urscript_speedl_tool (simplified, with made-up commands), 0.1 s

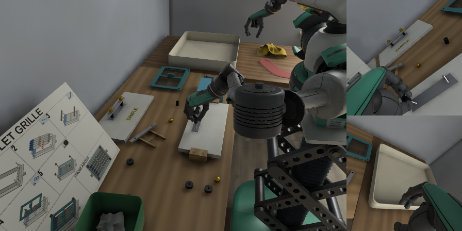R 422 415 1340, 0 100 0, -73 0 68, 34, tips 15 22 124, 24 72 125, 7 71 125, -10 40 66, -22 39 60. L 90 557 781, -2 100 -2, 96 2 -28, 5, tips 15 -35 124, 23 -52 125, 6 -57 126, -10 -41 60, -22 -40 55. Camera 638, 0 57 82, 100 0 0

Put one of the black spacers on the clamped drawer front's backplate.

right: speedl(in_tool([0.000, 0.000, 0.000, 0.00, 0.00, 0.00]), a=5)
right: rq_move(164)
right: set_thumb([0.000, 0.000, 0.000])
right: set_index([0.000, 0.000, 0.000])
right: set_middle([0.000, 0.000, 0.000])
right: set_ring([0.000, 0.000, 0.000])
right: set_little([0.000, 0.000, 0.000])
left: speedl(in_tool([0.002, 0.000, 0.086, 0.00, 0.00, 0.00]), a=5)
left: rq_move(255)
left: set_thumb([0.000, 0.000, 0.000])
left: set_index([0.000, 0.000, 0.000])
left: set_middle([0.000, 0.000, 0.000])
left: set_ring([0.000, 0.000, 0.000])
left: set_little([0.000, 0.000, 0.000])
